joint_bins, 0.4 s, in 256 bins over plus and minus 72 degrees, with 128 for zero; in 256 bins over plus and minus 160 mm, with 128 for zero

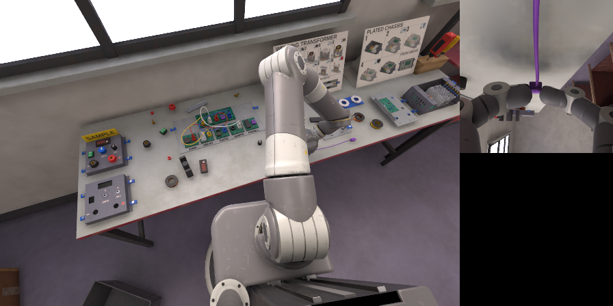R joints 3 69 -48 104 -81 -108 -64, 414 -150 33, -16 68 -72, -98 -20 2, 7, tips 0 -17 158, 30 111 168, 0 14 160, -30 104 172. Torso joints 800. Base. Camera 6 147 852, 49 -7 -87, -13 -99 0

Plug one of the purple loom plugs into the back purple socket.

111 110 121 148 124 127 139 0 128 129 127 128 131 126 128 126 127 128 124 129 129 128 128 128
